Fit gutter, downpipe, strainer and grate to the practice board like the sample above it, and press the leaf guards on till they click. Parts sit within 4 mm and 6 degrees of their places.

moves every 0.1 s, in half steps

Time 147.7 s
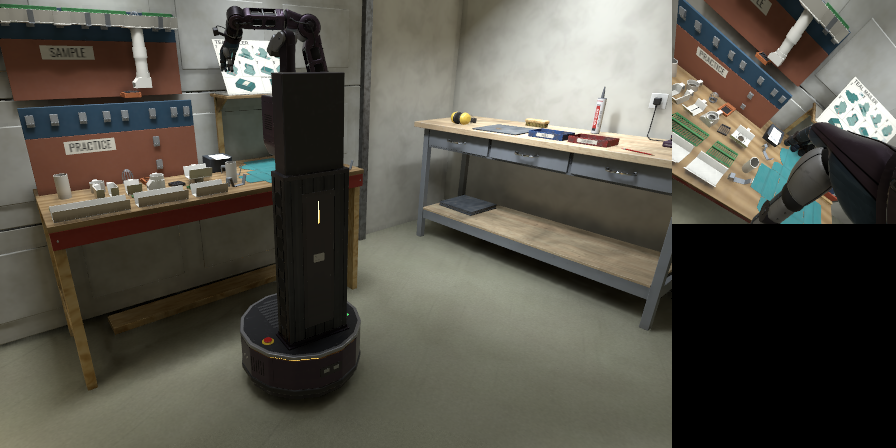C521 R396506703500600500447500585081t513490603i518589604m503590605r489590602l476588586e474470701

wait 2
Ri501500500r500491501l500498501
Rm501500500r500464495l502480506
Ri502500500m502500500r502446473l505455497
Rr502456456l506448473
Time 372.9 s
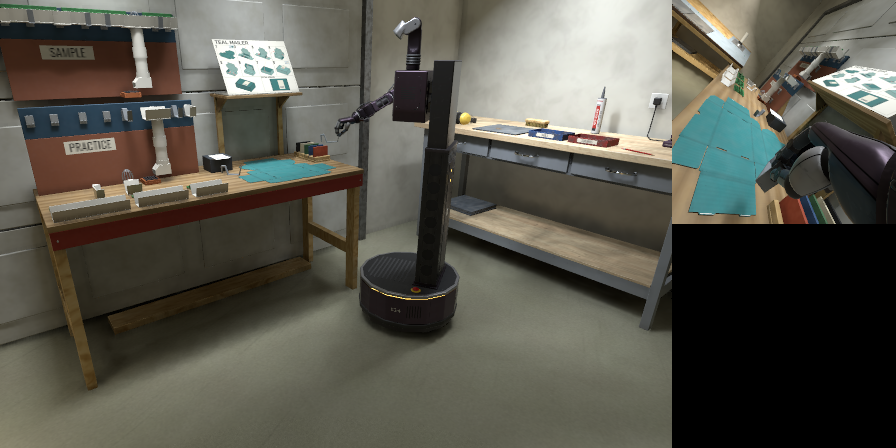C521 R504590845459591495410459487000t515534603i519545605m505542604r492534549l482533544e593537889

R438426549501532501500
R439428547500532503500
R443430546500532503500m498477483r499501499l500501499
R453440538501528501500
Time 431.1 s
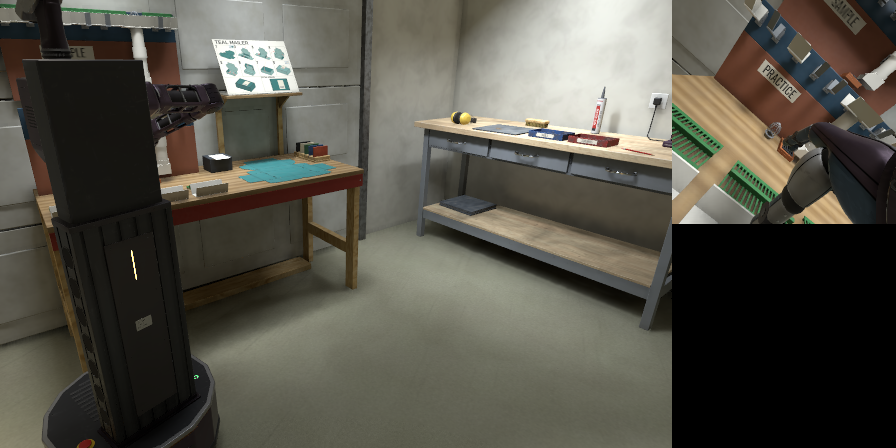C521 R311597678482596522442472576081t513489603i520588605m505589605r492533555l482533550e392529643

R590564513
R579566514499502499500
R562570515499502499500
R536564513
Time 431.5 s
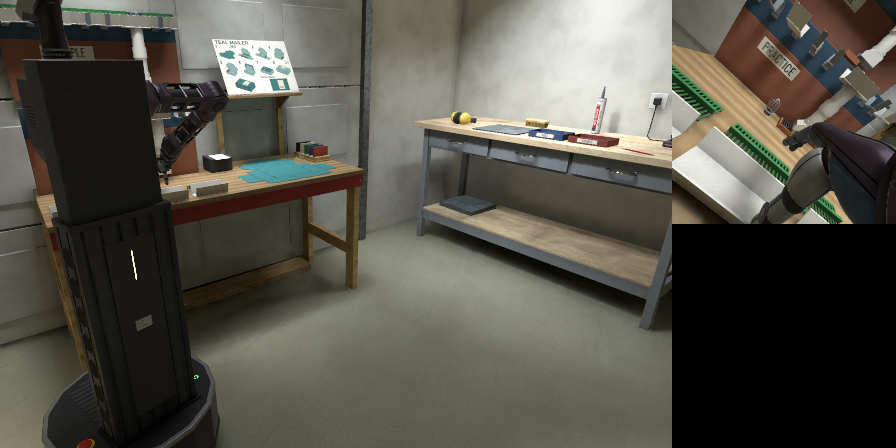C521 R328611682484596521442473577081t513489603i520588605m505589605r492533555l482533550e395528641

R515548510499500499500
R500528506
R496516502
hold
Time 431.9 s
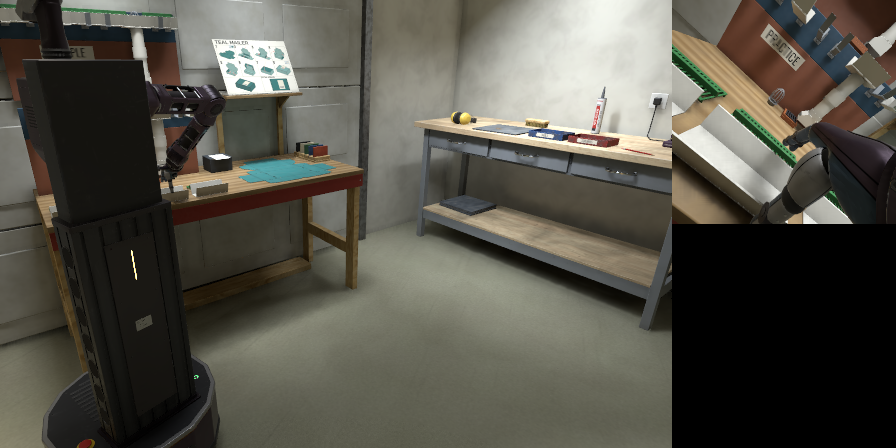C521 R330619683484597520442474577081t513489603i520588605m505589605r492533555l482533550e392531643

hold
hold
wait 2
R496498502
hold
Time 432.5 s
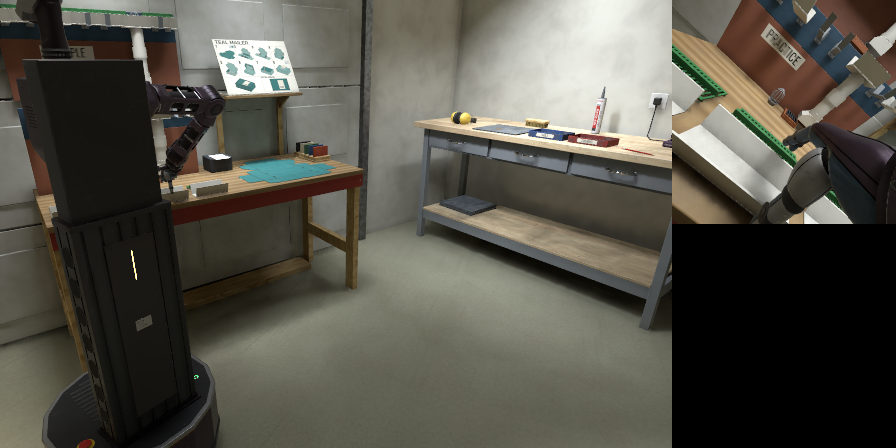C521 R330619684484597520442474577081t513489603i520588605m505589605r492533555l482533550e392531643

hold
hold
R496512502
R493524505
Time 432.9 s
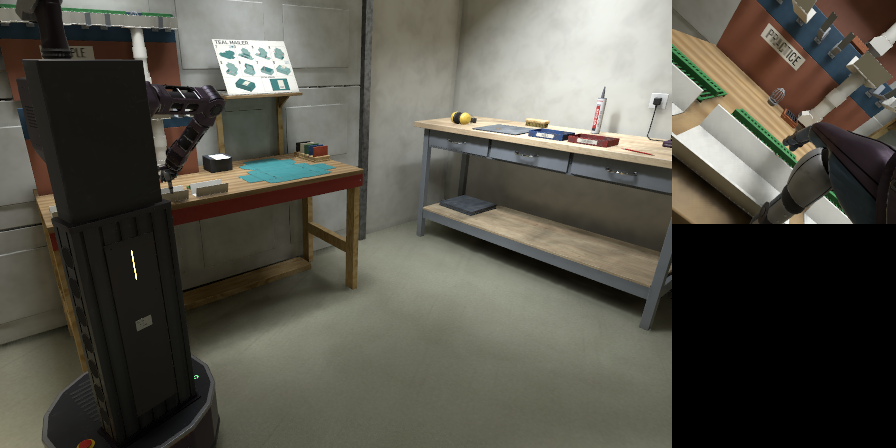C521 R330619684484597521442474577081t513489603i520588605m505589605r492533555l482533550e391532644

R492532506
R493532507
R495528506
R496518502
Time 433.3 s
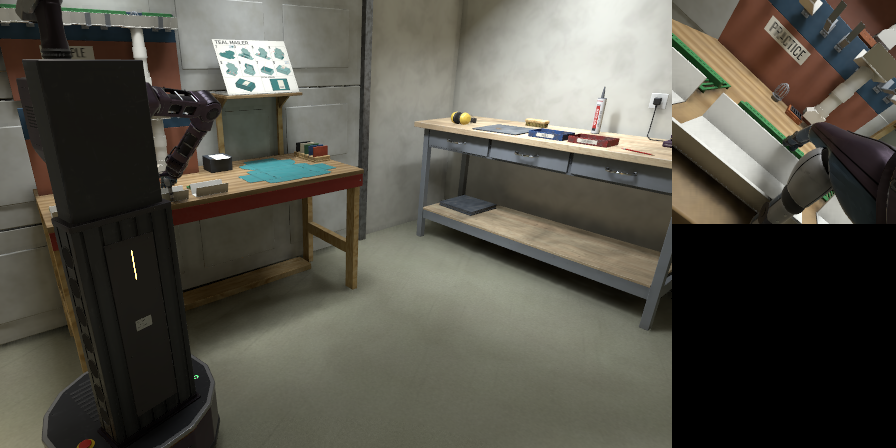C521 R328626686484597520442474577081t513489603i520588605m505589605r492533555l482533550e387536646

R499508499
hold
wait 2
R499500499
R499502499i500501500
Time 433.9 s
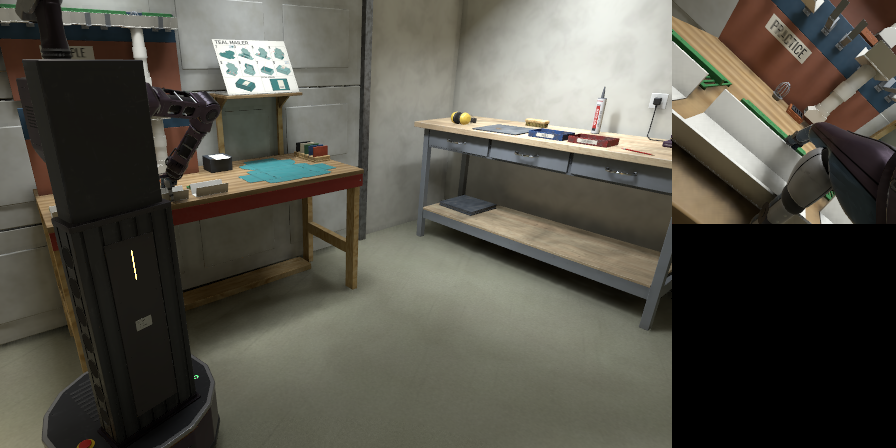C521 R328627686484597521442474577081t513489603i520589604m505589605r492533555l482533550e386537646

hold
hold
hold
Rt499501500
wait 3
Rt500499500
hold
hold
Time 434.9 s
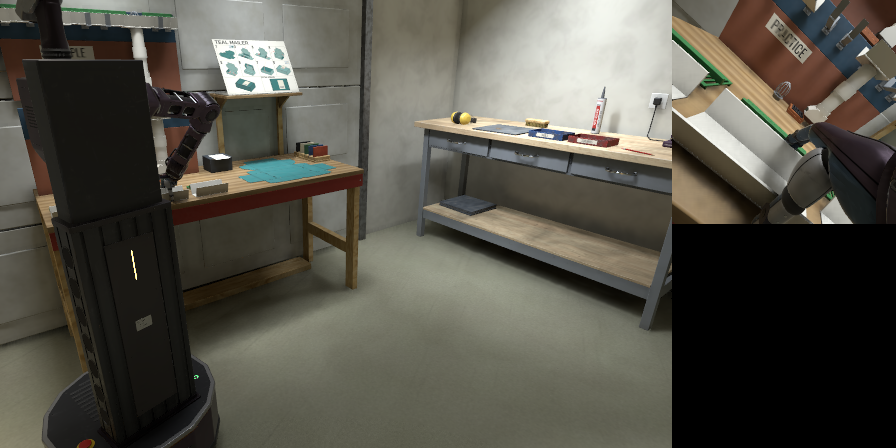C521 R328628686484597520442474577081t512489603i520590604m505589605r492533555l482533550e386537646

hold
Ri500492501m500495499
Rm500495500
Ri500498501m500495500
Rm500494501
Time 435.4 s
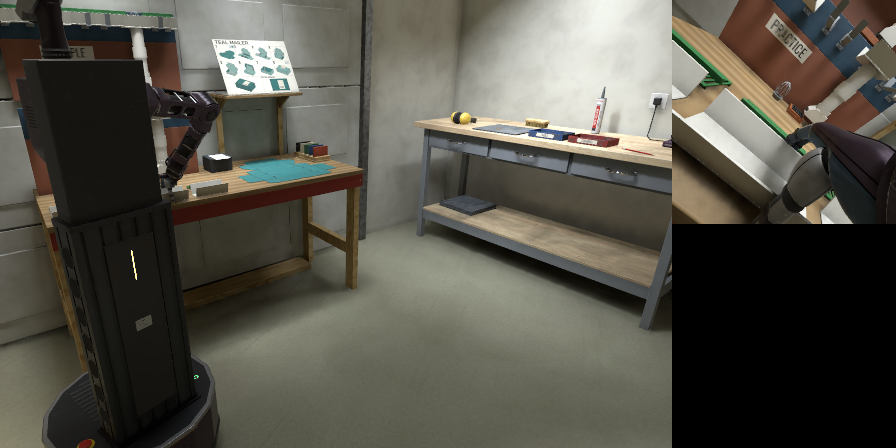C521 R328628686484597520442474577081t512488603i520586604m505584605r492533555l482533550e386537646

Rm500495500
Rt501502501m500501500
Rt501517504i499490503m500494500r500500499l500500499
Rt501533504i499483503m500487499r500500498l501500498
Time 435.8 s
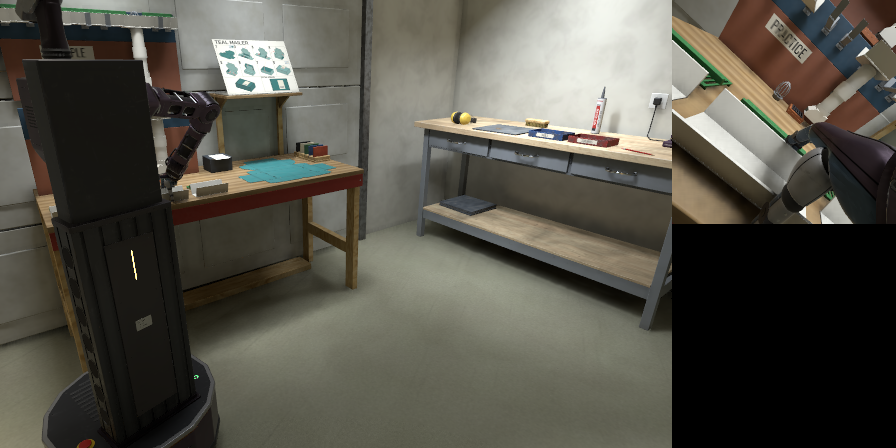C521 R328627686484597521442474577081t512489603i520588605m505583605r492533555l482533550e386537646

Rt501544502i499476504m500479498r500500497
Rt501541501i499475504m500478498l501500498
R499490499t500533499i499473503m500476497r500500498l501500498
R499472499t500530499r500500498
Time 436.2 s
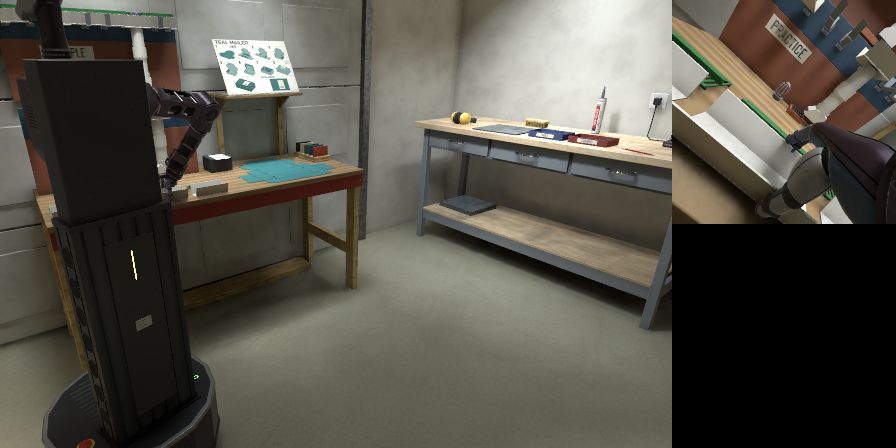C521 R328627686484597520442474577072t513502606i520589604m505584606r492533553l483533547e386536646

R491448498r500500498l500500498
R478426491500498500500
R456420483500494500500m499476497r500500498l500500498
R433428476501492501500
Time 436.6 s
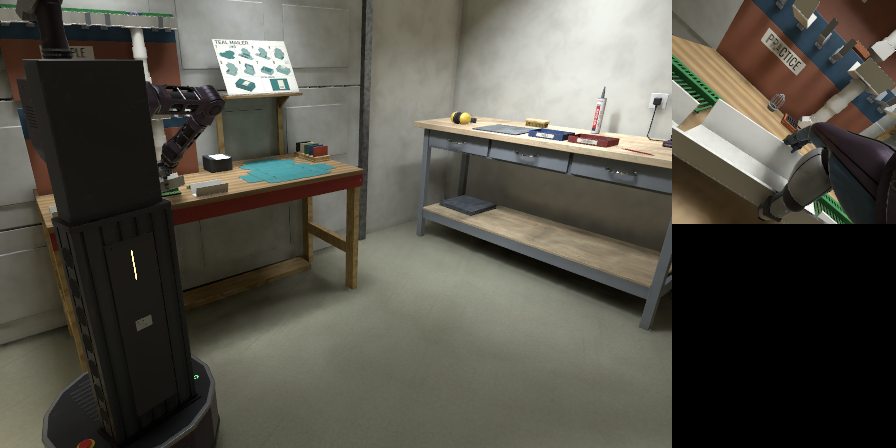C521 R324613684484597520440474576071t511501605i521586605m505583606r492533550l482533545e391531644

R419436471500490503500
R412438470499488501500i498475503m500476497r500501498l500501499
R412438467499488501500
R410438466500488503500
